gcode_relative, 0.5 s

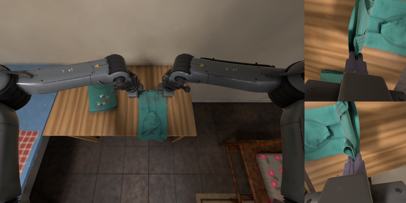R 545 -63 218, 24 14 -96, 97 0 24, 4. L 542 78 218, 24 -14 -96, -97 0 -24, 4. Base. Head 0 66. Camera 219 0 815, 41 0 -91, 0 -100 0

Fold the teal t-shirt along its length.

T1 G91 G1 X34.3 Y-0.8 Z-0.5 A0.0 B0.0 C0.0 S0.1
T2 G91 G1 X35.0 Y-0.7 Z0.0 A0.0 B0.0 C0.0 S0.0
M100 (base) -33.4 -0.1 0.0
